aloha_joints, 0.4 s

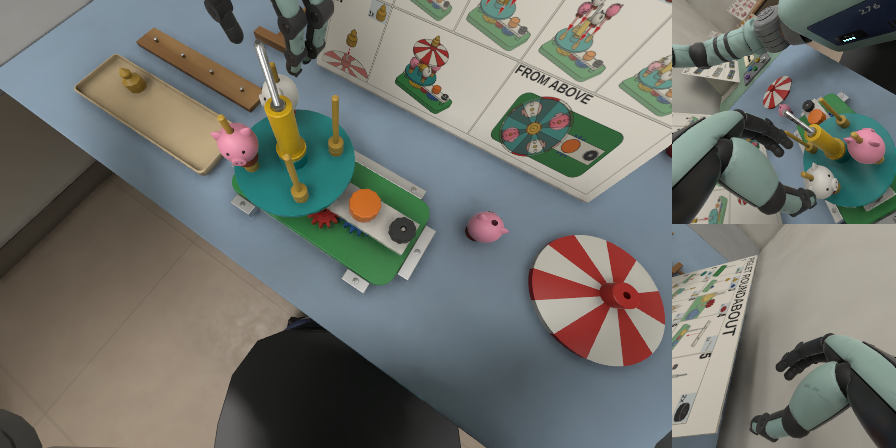R joints 121 93 -41 76 142 -116 29, 588 -387 302, 15 2 -99, 85 51 13, 50, tips 13 8 105, 20 70 106, 6 71 106. L joints 111 56 -41 100 162 -112 1, 485 59 155, 0 -1 -100, 45 89 -1, 47, tips 13 -9 104, 21 -68 106, 6 -69 105. Torso joints 37. Base. Head 1 46. Camera 297 1 288, 29 1 -96, 1 -100 -1
[1.935, 0.971, -0.715, 1.748, 2.831, -1.959, 0.012, 0.58, 0.013, -0.009, 0.104, 0.021, -0.068, 0.106, 0.006, -0.069, 0.105, 2.105, 1.617, -0.708, 1.334, 2.476, -2.031, 0.508, 0.62, 0.013, 0.008, 0.105, 0.020, 0.070, 0.106, 0.006, 0.071, 0.106, 0.037, 0.000, 0.000, 0.000, 0.017, 0.803]

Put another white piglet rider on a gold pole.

[1.934, 0.971, -0.715, 1.747, 2.831, -1.960, 0.012, 0.58, 0.013, -0.010, 0.105, 0.020, -0.069, 0.106, 0.006, -0.069, 0.105, 1.574, 1.906, -0.628, 1.494, 2.519, -1.413, -0.111, 0.63, 0.013, 0.008, 0.105, 0.020, 0.071, 0.106, 0.006, 0.071, 0.106, 0.037, 0.000, 0.000, 0.000, 0.017, 0.803]
